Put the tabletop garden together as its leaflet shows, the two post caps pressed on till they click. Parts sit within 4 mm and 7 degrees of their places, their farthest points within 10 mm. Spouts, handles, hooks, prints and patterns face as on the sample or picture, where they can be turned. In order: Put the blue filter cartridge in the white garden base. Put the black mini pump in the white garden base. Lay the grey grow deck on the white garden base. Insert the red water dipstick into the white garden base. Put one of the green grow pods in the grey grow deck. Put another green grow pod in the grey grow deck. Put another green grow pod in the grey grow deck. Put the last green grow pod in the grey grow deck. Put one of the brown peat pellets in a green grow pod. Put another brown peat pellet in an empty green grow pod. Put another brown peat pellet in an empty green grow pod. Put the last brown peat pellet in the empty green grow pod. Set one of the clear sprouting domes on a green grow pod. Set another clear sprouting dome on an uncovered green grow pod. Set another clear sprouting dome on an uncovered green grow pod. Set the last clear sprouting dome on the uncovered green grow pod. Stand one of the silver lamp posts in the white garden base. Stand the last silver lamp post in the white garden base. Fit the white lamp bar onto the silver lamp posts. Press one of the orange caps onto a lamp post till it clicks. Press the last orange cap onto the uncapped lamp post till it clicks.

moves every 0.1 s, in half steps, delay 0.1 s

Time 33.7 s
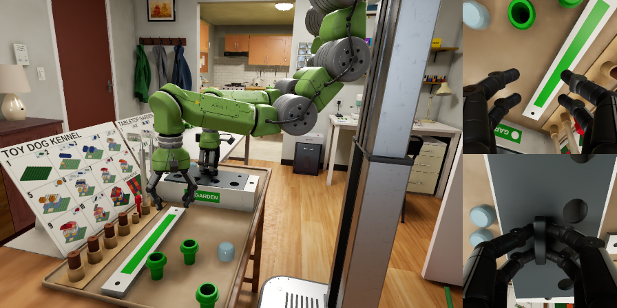C517 R483590482499600502479502402008t518489645i518513645m482512645r482488645e556518506 L464584408500600500403500475051t518534647i518466647m482467646r482534646e540526418

R500512504491500499500
R502510504
hold
hold
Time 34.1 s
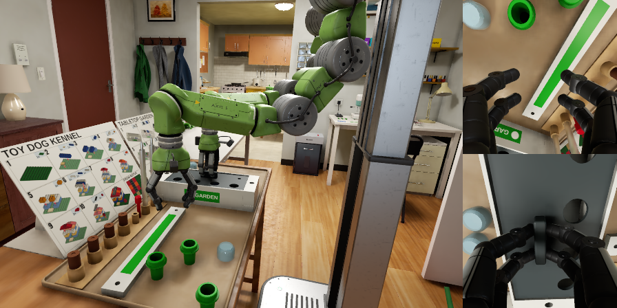C517 R482592483499600498479498402008t518489645i518513645m482512645r482488645e556518506 L464584407500600500403500475051t518534647i518466647m482467646r482534646e540526418

Ri500457469m500457469
R502500501498500499500
Rt500516492i500475487m500475487r500523488
Rt500501500i500499500m500499500r500501500
R503498502t500499500i500501500m500501500r500499500
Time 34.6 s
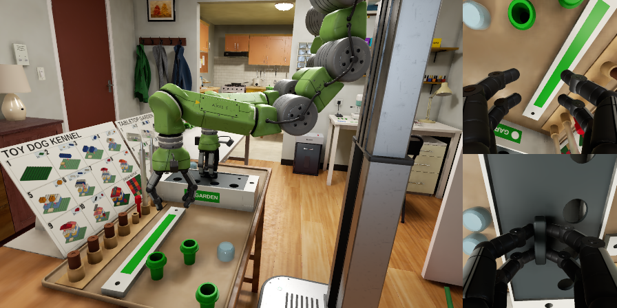C517 R482592483500600498479498402011t518487646i518514646m482514646r482487645e555518506 L464584407500600500403500475051t518534647i518466647m482467646r482534646e540526418

Rt500499500i500501500m500501500r500499500
Rt500498500i500501500m500501500r500499500
Ri500502500m500502500r500498500
Rt500497500i500503500m500503500r500497500
Rt500498499
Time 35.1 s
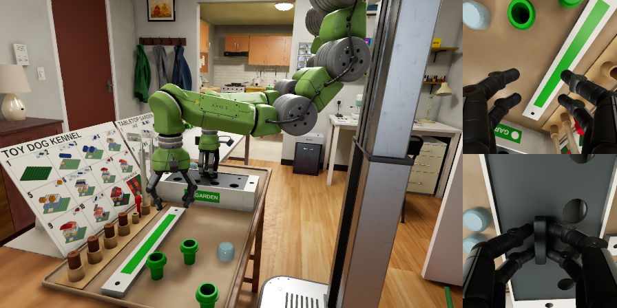C517 R482592483500600498479498402016t518485646i518517646m482516646r482485645e556518507 L464584407500600500403500475051t518534647i518466647m482467646r482534646e540526418

R502498501t500497500i500502500m500502500r500497500 L501498503t500497500i500503500m500502500r500498500
R502482501502500501500t500497501i500502501m500502501r500497501 L490500508502500501500t500494500i500508500m500508500r500493500
R502462501r500497501 L477502519503500502500i500505500m500510500r500490500
R506452518t500498501i500502501m500502501 L452504536508500502500t500494500i500506500m500505500r500495500
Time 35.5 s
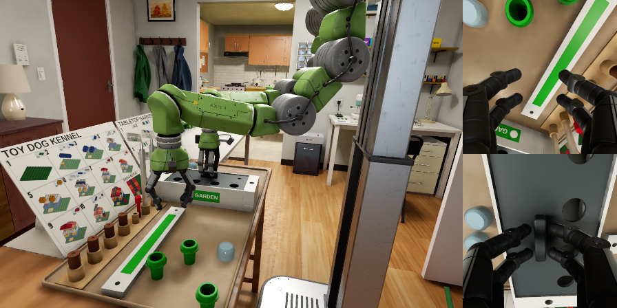C517 R482588483499600498479498402022t518481646i518519647m482519647r482481646e556517507 L461584409500600501403500475041t518529647i518471647m482472646r482528646e538526418

R511450540i500501500 L431506551514500504500t500494500i500505500m500504500r500496500
R518466570500502500500t500499500m500501500 L419508558516500505500t500496499i500505499m500503499r500497499
R522482591 L420508561516500505500t500492497i500512496m500512497r500489497
R526494603503502499500 L428506556513500506500t500499500i500501500m500501500r500500501
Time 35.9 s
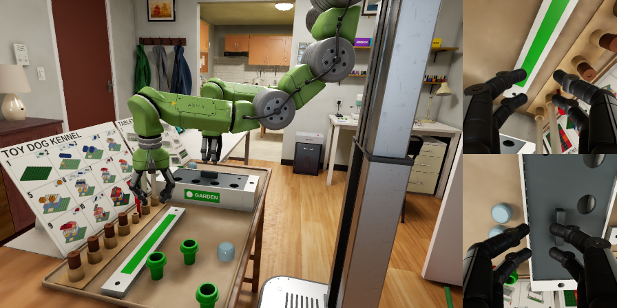C517 R486581499499600498478498402024t518480646i518520647m482520647r482480646e562517511 L442587423497599513403501475025t518521645i518480645m482481645r482520645e523522418

R527502608503504499500e528496524 L438504547511498505500t500495499i500506499m500505499r500495499
R529506609 L458502530509498505500t500503502i500496502m500495502r500504502
R529506609 L474500519507500504500t500502501i500497501
R527506608503502499500 L489500510r500503501
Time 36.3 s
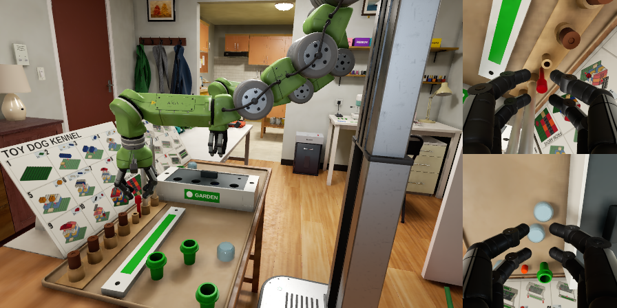C517 R491582523499600499476498403024t518480646i518520647m482520647r482480646e569516517 L433588429495598519403500474028t518522647i518478646m482478647r482523647e513517419

R527506608
R527508608503502499500 Lt500501500
R527508608
R523506596503502499500
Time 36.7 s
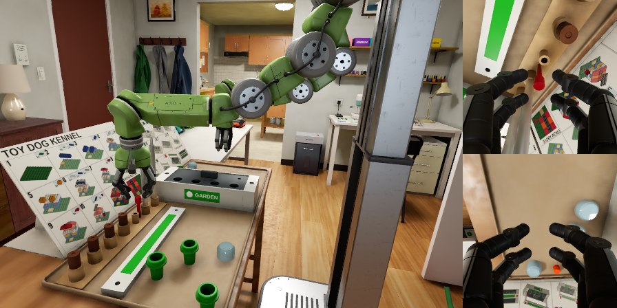C517 R497583546499600499475499403024t518480646i518520647m482520647r482480646e570517521 L433588429495598519403500474030t518523647i518477647m482477647r482523647e513517419

R520504583
R516504562503502499500
R510502541
R506500520
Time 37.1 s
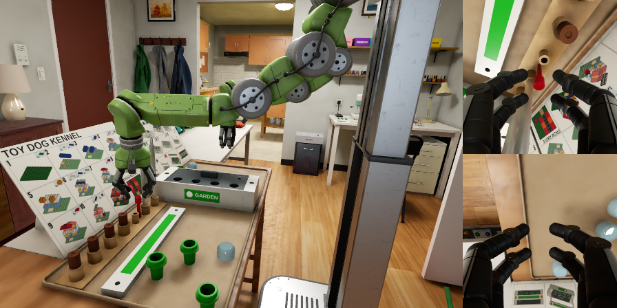C517 R499584558499600500474500403024t518480646i518520647m482520647r482480646e569517524 L433588429495598519403500474030t518523647i518477647m482477647r482523647e513517419

hold
R503498499
hold
L502500501
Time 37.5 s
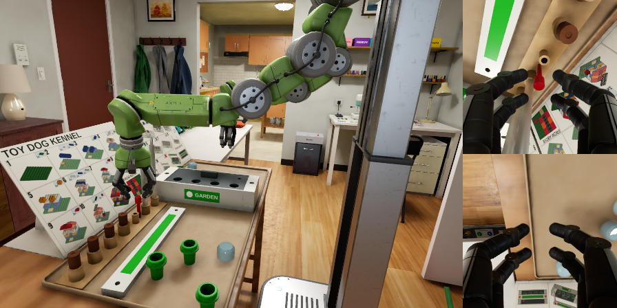C517 R499584559499600500474500403024t518480646i518520647m482520647r482480646e569517524 L433588429495598519403500474030t518523647i518477647m482477647r482523647e513517419

L502516501
L503532499
L503536499
L503530499
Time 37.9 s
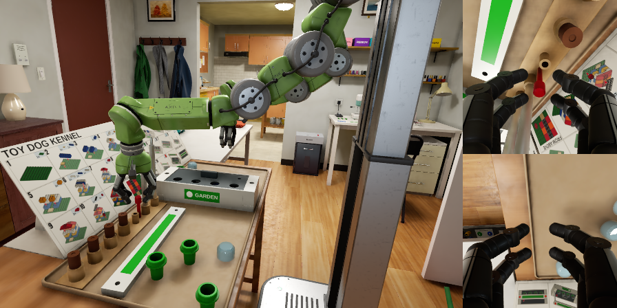C517 R499584559499600500474500403024t518480646i518520647m482520647r482480646e569517524 L433594429495598519403500474030t518523647i518477647m482477647r482523647e512517419

L504518500
L502504501
hold
hold
hold
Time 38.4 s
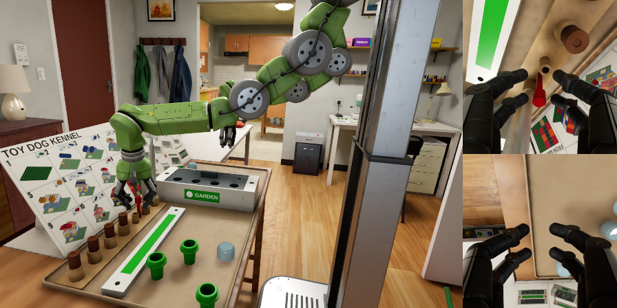C517 R499584559499600500474500403024t518480646i518520647m482520647r482480646e569517524 L433596430495598519403500474030t518523647i518477647m482477647r482523647e512517419

Lm500507500r500493500
Lm500519494r500482494
Lm500519493r500481493
Lm500518492r500482492
Lm500518492r500482492
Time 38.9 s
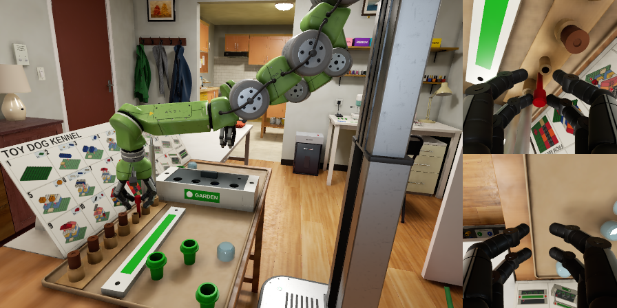C517 R499584558499600500474500403024t518480646i518520647m482520647r482480646e569517524 L433596430495598519403500474030t518523647i518477647m482485645r482515645e512517419

Lm500518492r500482492
hold
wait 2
L503484499
L506468499
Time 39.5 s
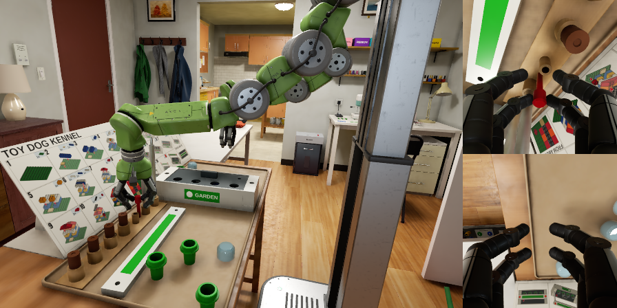C517 R499584558499600500474500403024t518480646i518520647m482520647r482480646e569517524 L433595429495598519403500474030t518523647i518477647m482485645r482515644e512518419

L523454493
L547448489
L576456495
L596470508
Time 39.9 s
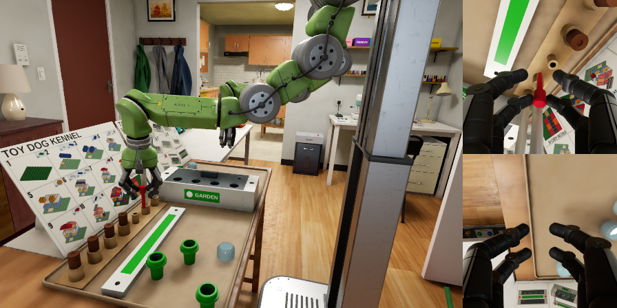C517 R499584558500600500474500403024t518480646i518520647m482520647r482480646e569517524 L445584428494598519403499474030t518523647i518477647m482485645r482515644e523521419

L602478530
L596478550
L592478561501502498500
L587480565501504498500
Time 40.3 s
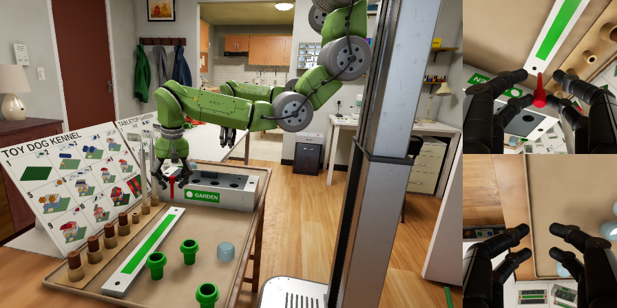C517 R499584559499600500474500403024t518480646i518520647m482520647r482480646e569517524 L463580438494598519403499475030t518523647i518477647m482485645r482515644e544525421

L585480569501514498500e562508503
Re497492501 L584478570501524498500e529508502
Re499492502 L584478570502528497500e545498495
L585478571501528498500
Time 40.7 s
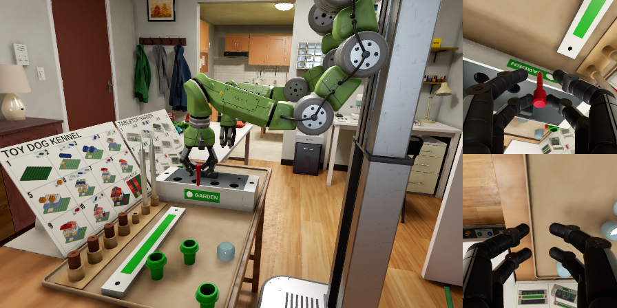C517 R499584559499600500474500403024t518480646i518520647m482520647r482480646e569516524 L483575455498598519400499491030t518523647i518477647m482485645r482515644e556526421

R502498501500500500500 L585480571501528498500
L585482571501530498500
L584486570501528498500
R501500498 L581496566502526497500
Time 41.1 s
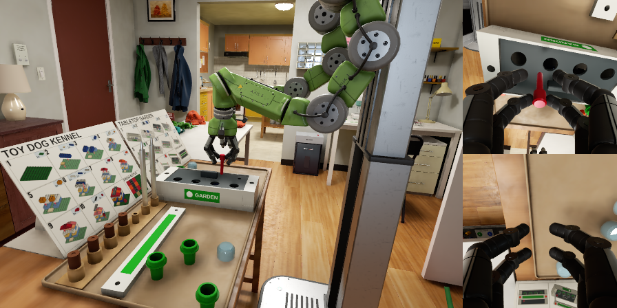C517 R499584559500600500474500403024t518480646i518520647m482520647r482480646e568516524 L499571468501598518400499510030t518523647i518477647m482485645r482515644e563524418

L567514555502524497500
L548530541503520499500
L526530523503514499500
L512524507501508498500
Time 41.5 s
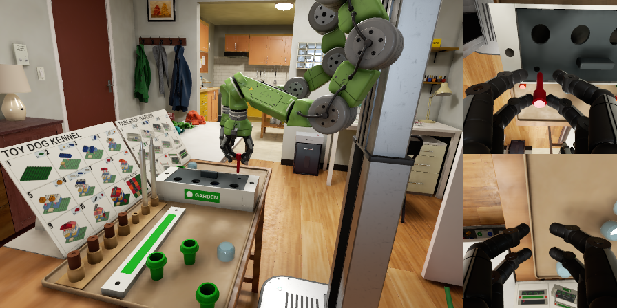C517 R499584559500600500474500403024t518480646i518520647m482520647r482480646e568516524 L509576478504598519403499524030t518523647i518477647m482485645r482515644e565525416

L504514500
hold
L503498499
hold
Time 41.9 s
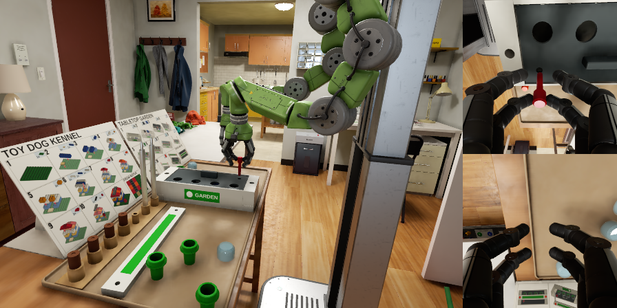C517 R499584559500600500474500403024t518480646i518520647m482520647r482480646e568516524 L510578478505598519403500526030t518523647i518477647m482485645r482515644e565526416

L501500498
L500506496506500499500
L501512494508500498500
L503516495
